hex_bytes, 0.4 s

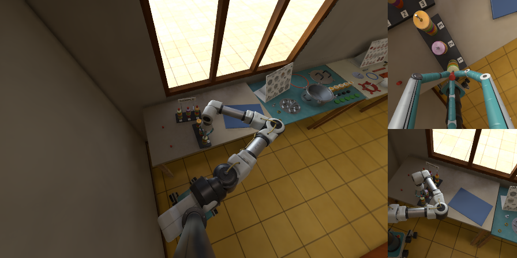R 88 937 452, 0 100 0, 72 0 -69, 13, tips 0 -13 199, 11 6 198, -12 6 199. Base. Camera 1097, 0 88 48, 100 0 0

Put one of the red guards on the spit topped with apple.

800800800800800800FFF7F37E280A8318158127D981D810800800800
